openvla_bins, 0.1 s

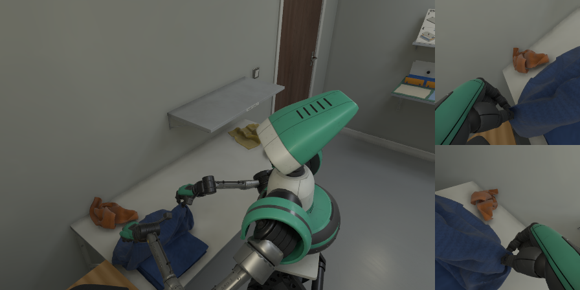R -152 273 1391, -13 78 62, -81 -44 38, 0, tips 16 51 124, 14 69 125, 6 46 63, -10 43 56, -22 42 51. L -321 381 1222, -12 77 63, 72 50 -48, 0, tips 16 -51 123, 15 -66 125, 6 -45 64, -10 -42 56, -22 -42 51. Base. Camera 1170, -2 -85 -53

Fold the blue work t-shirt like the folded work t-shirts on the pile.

133 136 128 127 129 127 0 128 128 128 128 128 128 128 128 128 128 128 128 128 128 128 133 136 128 126 129 127 0 128 128 128 128 128 128 128 128 128 128 128 128 128 128 128 128 128 128
